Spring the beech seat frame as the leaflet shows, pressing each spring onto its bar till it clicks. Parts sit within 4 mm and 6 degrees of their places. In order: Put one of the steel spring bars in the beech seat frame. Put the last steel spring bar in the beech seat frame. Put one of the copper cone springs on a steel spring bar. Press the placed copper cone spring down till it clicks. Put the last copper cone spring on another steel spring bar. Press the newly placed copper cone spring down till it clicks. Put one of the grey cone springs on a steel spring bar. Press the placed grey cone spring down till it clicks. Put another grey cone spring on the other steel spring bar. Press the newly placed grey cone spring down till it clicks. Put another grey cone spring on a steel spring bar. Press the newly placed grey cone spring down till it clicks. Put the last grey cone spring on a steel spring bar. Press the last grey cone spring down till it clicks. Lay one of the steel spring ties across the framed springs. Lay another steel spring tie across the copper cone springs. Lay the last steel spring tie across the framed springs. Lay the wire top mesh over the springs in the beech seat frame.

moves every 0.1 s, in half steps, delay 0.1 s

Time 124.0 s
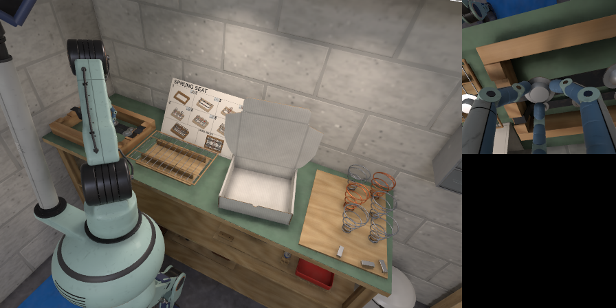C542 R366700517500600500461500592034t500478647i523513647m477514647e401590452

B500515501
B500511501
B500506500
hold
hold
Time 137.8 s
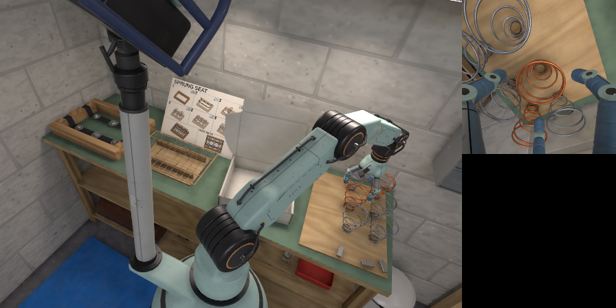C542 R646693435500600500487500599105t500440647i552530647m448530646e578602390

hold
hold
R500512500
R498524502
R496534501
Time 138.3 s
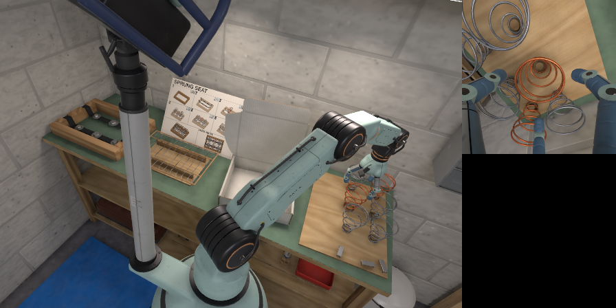C542 R646695435500600500487500599105t500440647i552530647m448530646e578603391

R498536502
R500530500
R500522500
R500512500
hold
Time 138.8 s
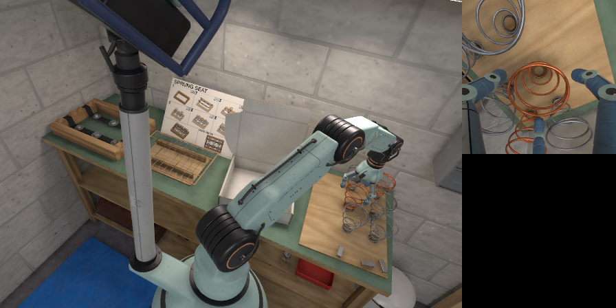C542 R646702435500600500487500599105t500440647i552530647m448530646e579606392

R500500500
hold
Rt500506500i495498500m505497500
Rt500502500i498499500m502499500
Rt500504500i495498500m505497500
Rt500507500i496498500m505497500
hold
Rt500501500i496498500m505497500
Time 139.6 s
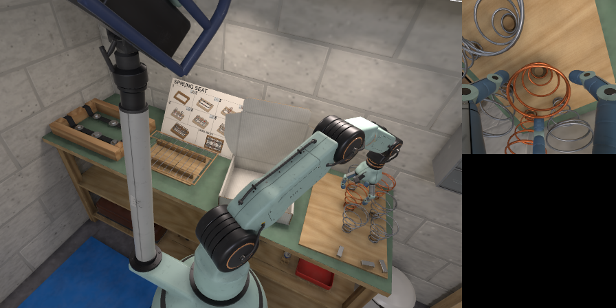C542 R646702435500600500487500599095t500445647i548528647m452528646e579606392

Rt500495500i496497500m501500500
Rt500498500i497498500m503498500
Rt500501500i496498500m505497500
Rt500504500i496498500m506497500
R500496500i495498500
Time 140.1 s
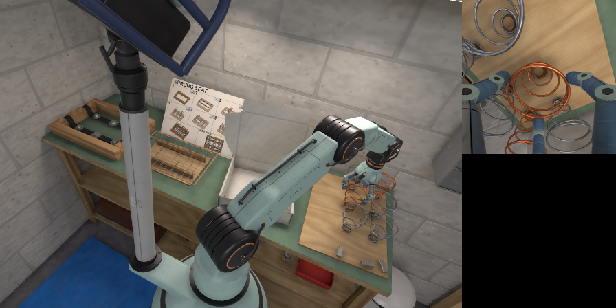C542 R646702435500600500487500599090t500445647i545526647m455525647e579606392

R500482500
R500462500
R500436500
R498414500
R486402502
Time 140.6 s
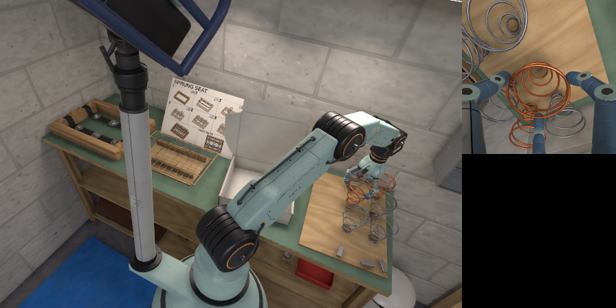C542 R646692435500600500487500599088t500446647i545526647m456525647e578603391

R465406503
R434432506
R406464507
R394486508
R392494507
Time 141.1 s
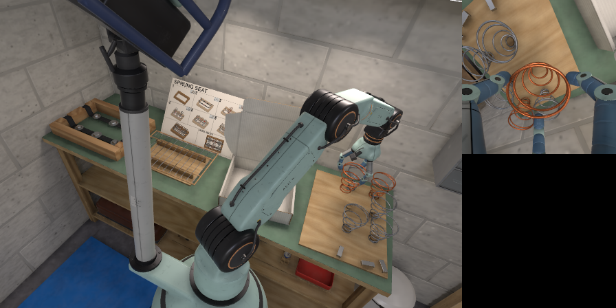C542 R626675436500600500487500599088t500446647i545526647m456525647e561582387

R392498507
R389498509
R391498509
R394500508
R392500507
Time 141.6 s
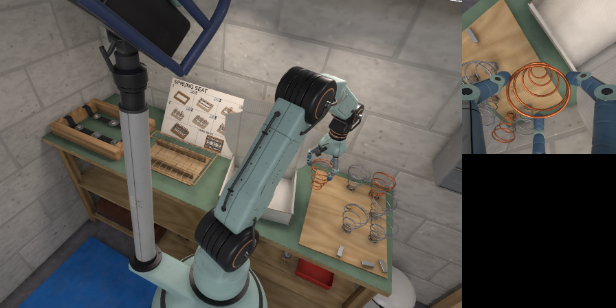C542 R600674438501600500487500599088t500446647i545526647m456525647e547572384

R391498509
R391498509
R391498509
R391498509
R394500508
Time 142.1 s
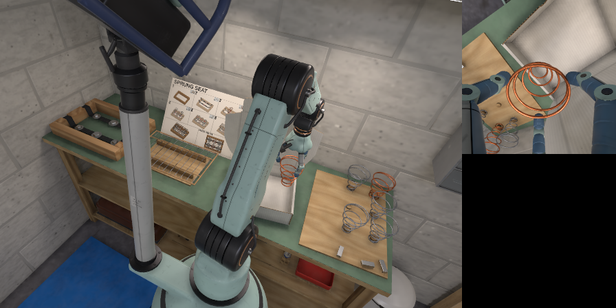C542 R570674440501600500487500599088t500446647i545526647m456525647e533564379

R393500512
R392502515
R394502520
R393504522
R395506526
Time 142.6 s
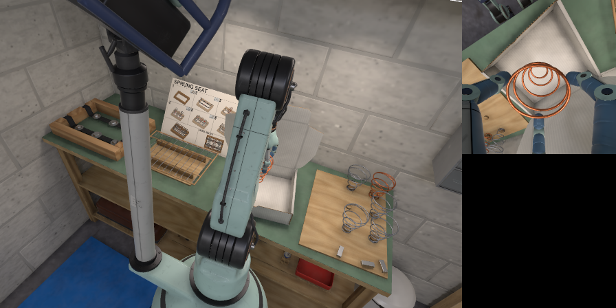C542 R540675444500600500487500599088t500446647i545526647m456525647e523560376

R396506528
R396508532
R397510536
R396512540
R400512543502502500500
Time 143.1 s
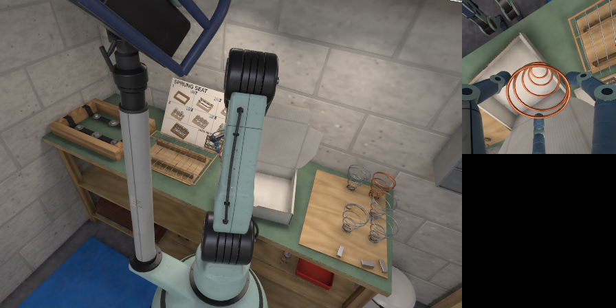C542 R511677451500600499487501599088t500446647i545526647m456525647e516562381

R400514545
R401514547i496497500
R406514546
R415514541
R432510532
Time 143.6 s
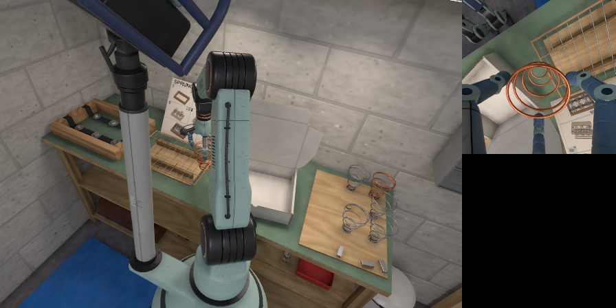C542 R485681463501600500488500599088t500446647i545525647m456525647e506568393

R456506521
R480502511
hold
hold
hold
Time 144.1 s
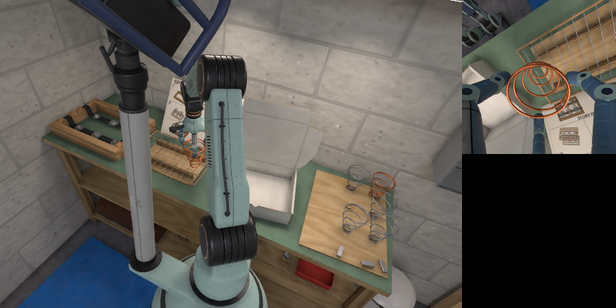C542 R477682466500600500488500599088t500446647i545525647m456525647e501572398

B500501500
B500503500
B500505500
R498500502 B500508500
B500510500
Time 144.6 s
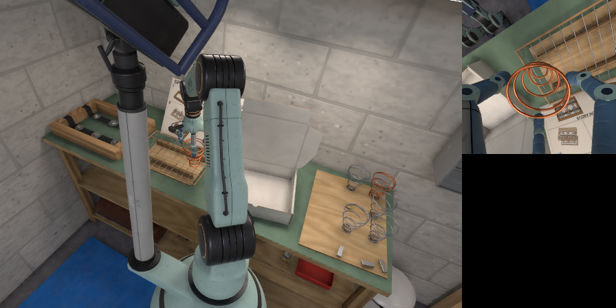C542 R475682467500600500488500599088t500446647i545525647m456525647e500572398

B500513500
B500515500
Rt500503500i496498500m504497500 B500518500
B500520500
B500523500
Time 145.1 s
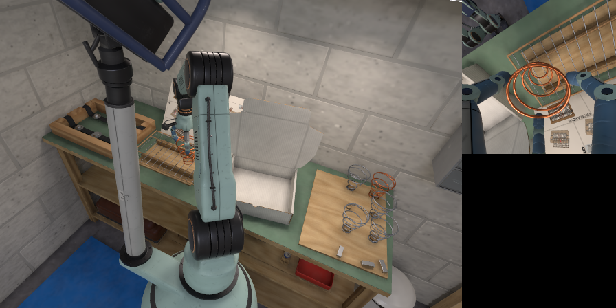C542 R467682471500600500488500599088t500446647i545525647m456525647e491572403

B500525500
B500526501
B500528501
B500530500
B500532500
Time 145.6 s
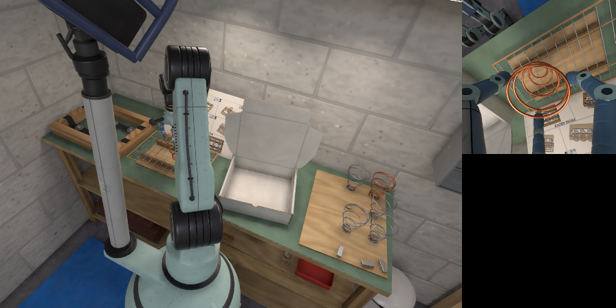C542 R453682477500600500488500599088t500446647i545525647m456525647e478572409

B500534500
B501535500
B501536500
B500537500
B500538500
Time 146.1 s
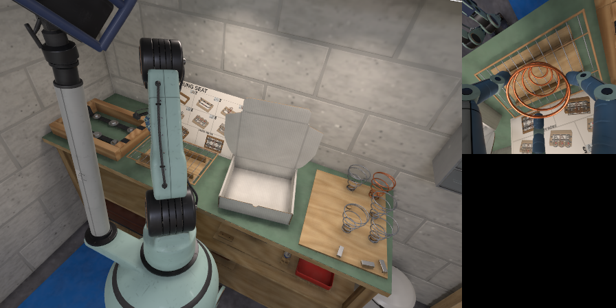C542 R438682485500600500488500599088t500446647i545525647m456525647e464572415

B500539501
B500540501
B500539500
B500540500
B500540500
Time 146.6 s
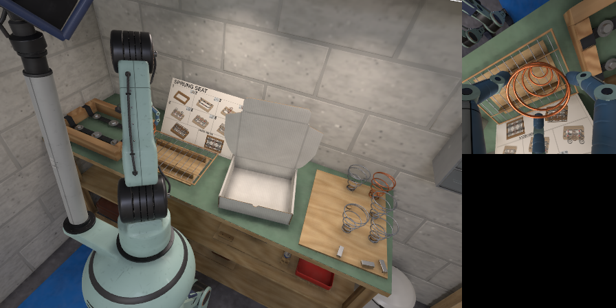C542 R418682494500600500488500599088t500446647i545525647m456525647e445572424

B500540500
B500539500
B500539500
B500538501
B500537501
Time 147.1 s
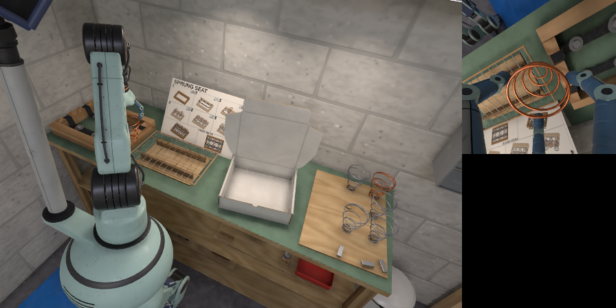C542 R396682503500600500488500599088t500446647i545525647m456525647e421572435

B500537500
B500535500
B500533500
B501532500
B501530500
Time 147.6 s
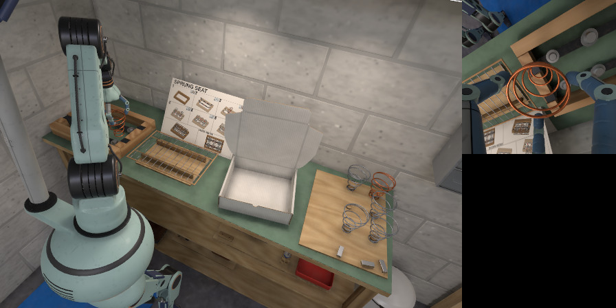C542 R380682511500600500487500599088t500446647i545525647m456525647e407572441

B500529500
B500527500
B500525500
B500522501
B500520501
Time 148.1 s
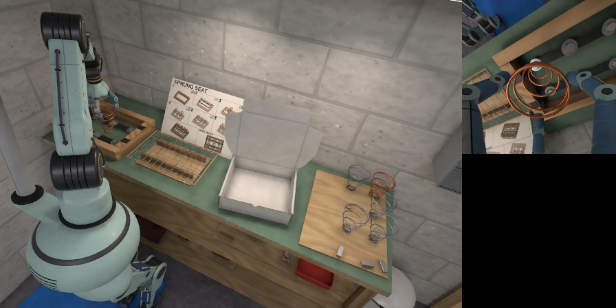C542 R366682517500600500487500599088t500446647i545525647m456525647e391572449

B500518500
B500516500
B500513500
B500510500
B500508500
